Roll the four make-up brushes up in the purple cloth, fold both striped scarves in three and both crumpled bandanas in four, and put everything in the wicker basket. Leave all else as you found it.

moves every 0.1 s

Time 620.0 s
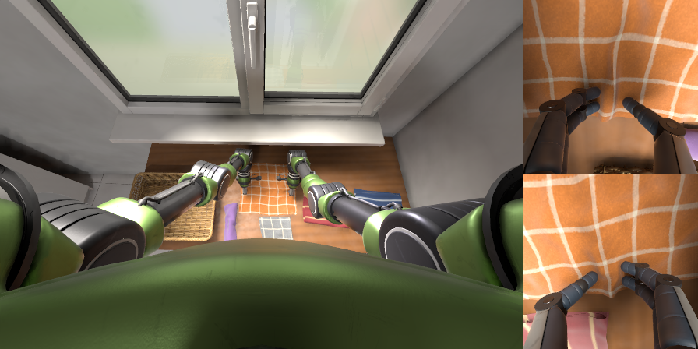C569 R539762337499600501504499600031t500474645i512522647m488522646e550649290 L479762339500600501496501400030t500525645i512478647m488478647e461640303 E500569

Rt500504500i500495500m500495500 L500501499t500496500i500505500m500505500
Rt500504501i500495500m500495500 Lt500496500i500505500m500505500
R500502499t500504501i500495500m500495500 Lt500496500i500505500m500505500
Rt500504500i500495500m500495500 Lt500496501i500505500m500505500
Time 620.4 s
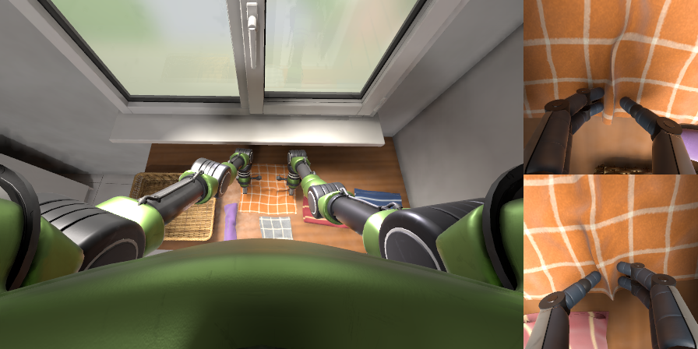C569 R539762337499600501504499600022t500478645i512517647m488517647e550649290 L479762339500600501496501400021t500521645i512483647m488483646e462639305 E500569

Rt500505500i500494500m500495500 Li500505500m500505500
R500502499t500505500i500494500m500495500 Lt500496500i500505500m500505500
Ri500494500m500495500 Lt500496500i500505500m500505500
Rt500504500i500494500m500495500 Lt500496500i500505500m500505500
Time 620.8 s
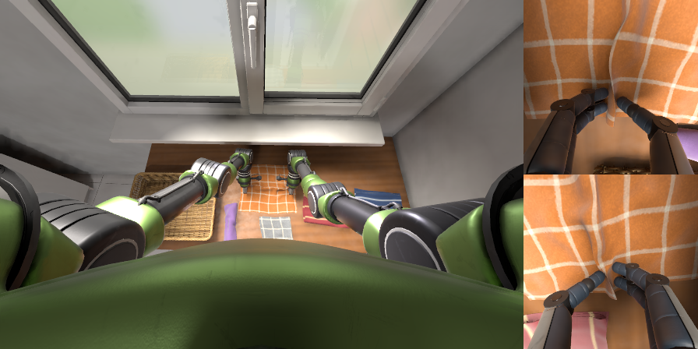C569 R539762337499600502504498600011t500483645i512511647m488511647e550649290 L479762339500600501496501400012t500517645i512488647m488489647e462639305 E500569

R500501498t500504501i500495500m500495500 Lt500496500i500505500m500505500
Ri500495500m500495500 Lt500496500i500505500m500505500
R500502498t500504500i500495500m500495500 Li500505500m500505500
Rt500505500i500494500m500495500 Lt500497501i500505500m500504500
